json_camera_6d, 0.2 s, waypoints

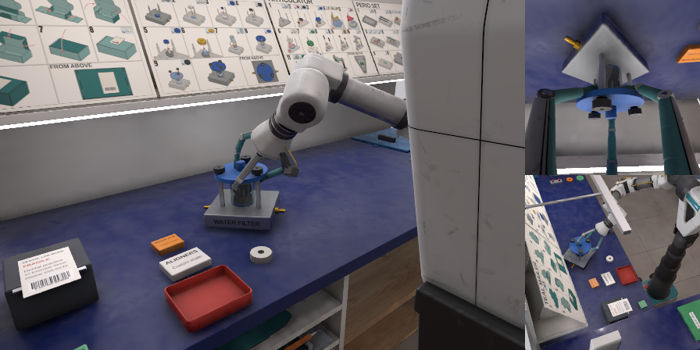R -49 4 844, -42 47 77, -90 -26 -33, 48, tips 0 -36 196, 23 8 196, -27 14 199. Base. Camera 408, -2 -94 -35
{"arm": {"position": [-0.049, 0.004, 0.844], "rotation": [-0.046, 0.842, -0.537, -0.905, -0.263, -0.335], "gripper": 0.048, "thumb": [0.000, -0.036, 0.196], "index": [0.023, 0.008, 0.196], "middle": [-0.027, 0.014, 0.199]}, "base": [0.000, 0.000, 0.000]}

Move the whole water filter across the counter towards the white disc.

{"arm": {"position": [-0.052, 0.012, 0.843], "rotation": [-0.018, 0.841, -0.540, -0.915, -0.232, -0.330], "gripper": 0.037, "thumb": [0.000, -0.037, 0.196], "index": [0.023, 0.008, 0.197], "middle": [-0.027, 0.014, 0.200]}, "base": [0.000, 0.000, 0.000]}
